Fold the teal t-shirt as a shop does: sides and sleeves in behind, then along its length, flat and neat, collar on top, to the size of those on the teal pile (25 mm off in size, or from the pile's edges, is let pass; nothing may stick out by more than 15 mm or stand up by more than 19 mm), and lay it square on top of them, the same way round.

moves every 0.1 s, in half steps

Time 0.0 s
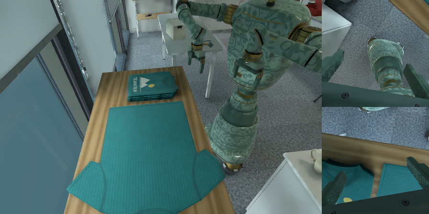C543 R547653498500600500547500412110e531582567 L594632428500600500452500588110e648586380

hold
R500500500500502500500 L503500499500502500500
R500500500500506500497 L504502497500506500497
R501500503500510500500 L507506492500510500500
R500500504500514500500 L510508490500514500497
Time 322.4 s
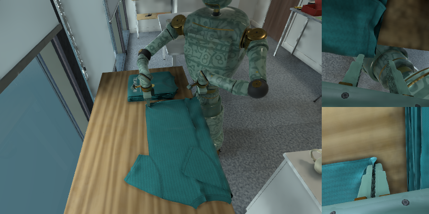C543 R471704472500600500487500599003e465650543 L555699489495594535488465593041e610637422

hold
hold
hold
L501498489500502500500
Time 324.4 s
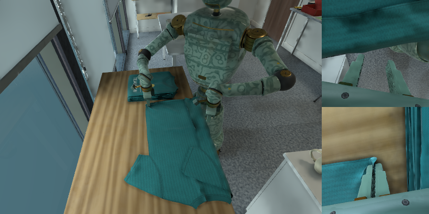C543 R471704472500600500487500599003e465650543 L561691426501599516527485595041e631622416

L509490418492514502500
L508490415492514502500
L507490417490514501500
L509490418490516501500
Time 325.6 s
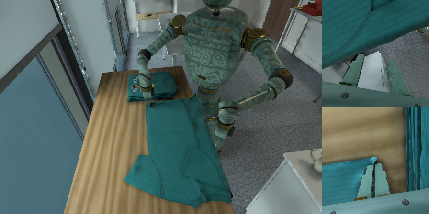C543 R471704472500600500487500599003e465650543 L565686381500600501551499586041e628621416

L500498496
hold
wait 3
B500501499
B501502498
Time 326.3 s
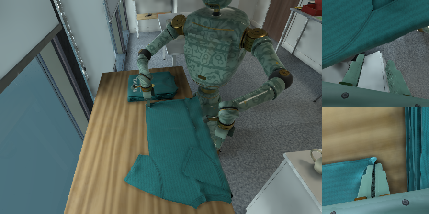C543 R471704472500600500488500599003e465650543 L565686381500600500552500586041e628621416

R500500500498498499500 B501502497
R500500500 B501503497
R499500502500498500500 B501503496
R502498501 B502504496
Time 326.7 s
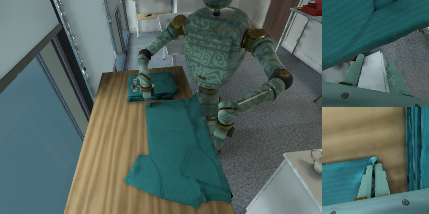C543 R471704472500600500487500599003e465651544 L564686380500600500553500585041e627621414

R502498501500498500500 B502504495
R500498500500498500500 B502505494
R500500500500498500500 B502505494
R502500501500498500500 B502506494
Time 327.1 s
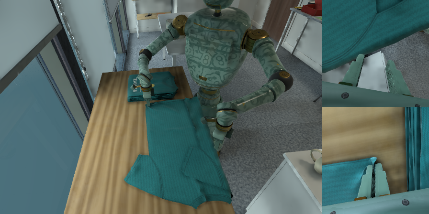C543 R471704472500600500488500599003e466651544 L563686378500600500554500584041e626621412

R502500501500496500500 B503506493
B503507492
R500498500500496500500 B503508491
B503508491
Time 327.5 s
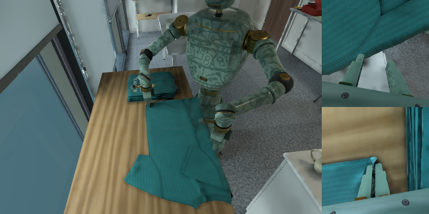C543 R471704472500600500487500599003e468651544 L560686376500600500556500583041e625621408

R502498501500496500500 B504508490
R500500500500496500500 B504509490
R499500502500496500500 B504509489
R500498500500496500500 B504510489
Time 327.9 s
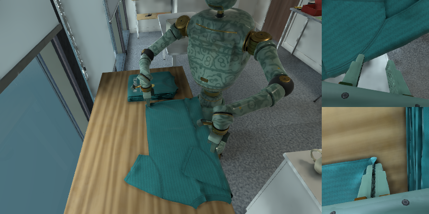C543 R471704472500600500487500599003e470651544 L557686374500600500558500581041e623621404

R500498500500494500500 B504510488
R500500500499494502500 B504511488
R502500501499494502500 B505511487
R502500501500496500500 B505511487
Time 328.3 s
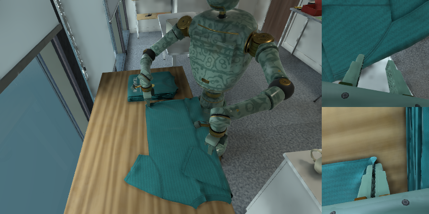C543 R471704472499600500487500599003e473651544 L554686371500600500561500579041e620621398

R500500500500496500500 B505511486
R500498500500494500500 B505512486
R502498501500494500500 B505513485
R500498500500494500500 B505513485
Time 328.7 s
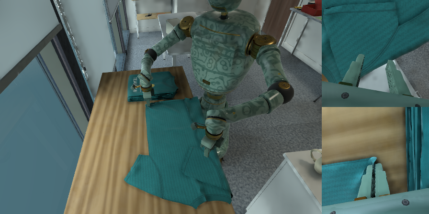C543 R471704472500600500487500599003e476651544 L550686367500600500564500576041e617621392

R500500500500494500500 B506513485
R500500500500494500500 B506514485
R500500500500492500500e506506501 B506514484
R502498501500492500500 B506514483
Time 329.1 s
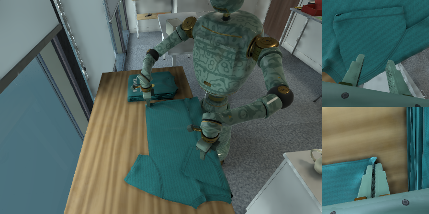C543 R471704471500600500487500599003e480651543 L545686364500600500568500573041e613621386

R502498501500494500500 B506514483
R500500500500494500500 B506515483
R500500500500494500500 B507515483
R502498501500492500500 B507515482
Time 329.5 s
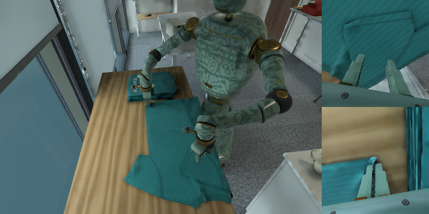C543 R471704472500600500487500599003e483651542 L540686361500600500571500570041e609621379

R500498500500492500500 B507515482
R500500500500492500500 B506516482
R502500501500492500500 B507516482
R502498501500492500500 B507516481
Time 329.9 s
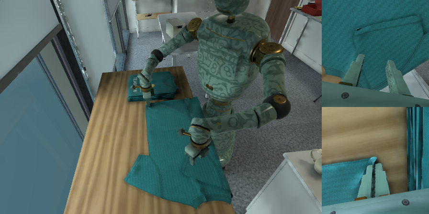C543 R471704472500600500487500599003e487651542 L533686357500600500575500566041e603621372

R500498500500492500500 B507516481
R500500500498494499500 B507517481
R503500499499494502500 B507517481
R500498500499492502500 B507516481
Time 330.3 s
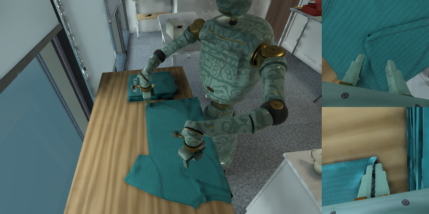C543 R471704472500600500487500599003e491652541 L526686353500600500579500562041e598621364

R500498500500492500500 B507516481
R499500502500492500500 B507517480
R502500501500492500500 B507517480
R503498499500492500500 B507517481
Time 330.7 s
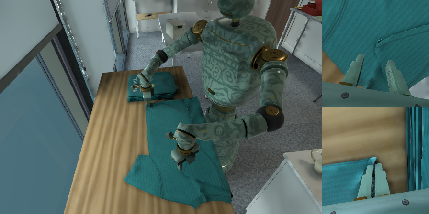C543 R471704472500600500487500599003e495652540 L519686351500600500582500557041e591621357

R500498500500492500500 B507517481
R500500500500492500500 B507517480
R500500500500492500500 B508516480
R502500501500492500500 B508516481
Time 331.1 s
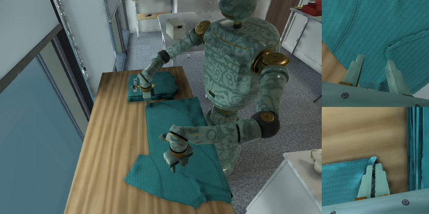C543 R471704472500600500487500599003e499652538 L512686348500600500585500552041e584621351

R500498500500492500500 B507517481
R502498501500492500500 B507517481
R503498499500492500500 B507517481
R500500500500492500500 B507516481
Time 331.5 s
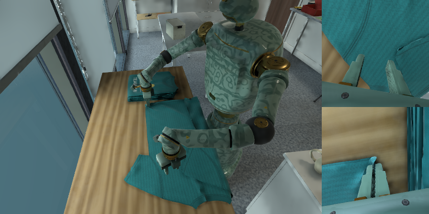C543 R471704472500600500486500599003e502652536 L506686346500600500588500548041e577621344

R500500500500494500500 B507516481
R500498500500494500500 B507516481
R501498498500492500500 B507516481
R501500498500492500500 B507516481
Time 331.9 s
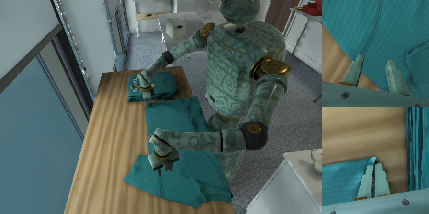C543 R470704472500600500487500599003e506652534 L498686344500600500591500542041e570621339

R502500501500492500500 B507516482
R502500501500492500500 B506515482
R502498501499492502500 B506515483
R502498501499494502500 B506515483
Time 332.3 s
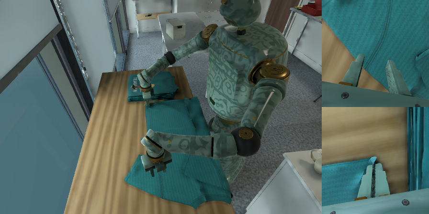C543 R471704472500600500486500599003e509652533 L491686343500600500593500537041e563621334

R500500500500494500500 B507515483
R500500500500494500500 B506514483
R500500500500494500500 B506514484
R502498501500494500500 B506514484
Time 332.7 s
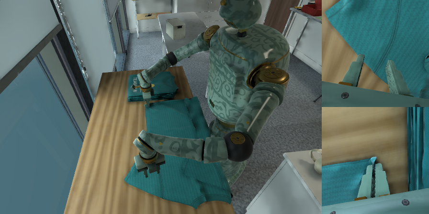C543 R471704472500600500487500599003e512652531 L485686342500600500595500533041e556621329

R500498500500494500500 B506514484
R500500500500494500500 B505513484
R500500500500494500500 B505513485
R502498501500494500500 B506512486
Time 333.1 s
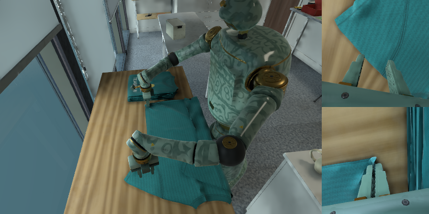C543 R471704472500600500487500599003e515652529 L479686342500600500596500529041e549621326

R501498498500494500500 B506512486
R501500498500494500500 B505512486
R502500501500494500500 B504512487
R502498501500494500500 B504511488
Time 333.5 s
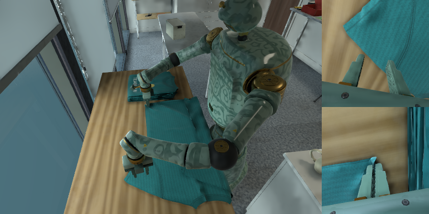C543 R471704472500600500486500599003e517652527 L473686342500600500597500524041e543621323

R500498500500496500500 B505510488
R500498500500496500500 B505510488
R500500500500496500500 B504510488
R503500499500496500500 B503509489
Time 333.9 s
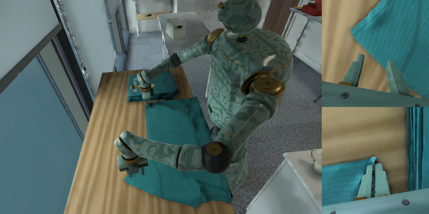C543 R470704472500600500487500599003e519652525 L469686342500600500598500521041e537621320

R503498499500496500500 B503508490
R502498501500496500500 B504508491
R500500500500496500500 B504508491
R500500500500496500500 B503508492
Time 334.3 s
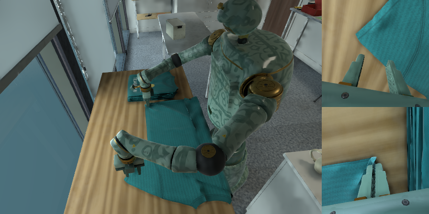C543 R470704472500600500487500599003e520652524 L465686342500600500598500518041e533621319

B503507492
R502498501499498502500 B503506493
R500500500499496502500 B502506493
B502505494
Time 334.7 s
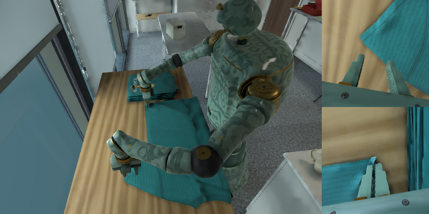C543 R470705472499600500486500599003e522652523 L462686342500600500599500516041e530621317

R503498499500498500500 B502505494
B502504495
R500498500500498500500 B501504496
R500498500 B501503497
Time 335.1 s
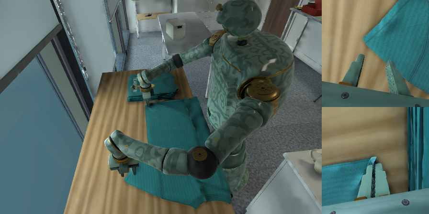C543 R470704472500600500487500599003e522652522 L460686342500600500599500515041e528621316

B501502497
B501502497
R500500500498498499500
hold
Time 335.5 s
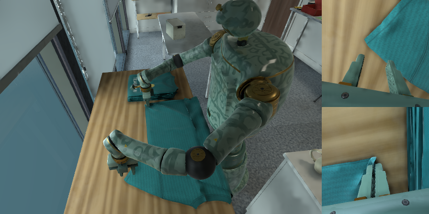C543 R470704472500600500486500599003e523652522 L459686342500600500599500514041e526621316

R502498501500500500500
hold
hold
hold
L500504500
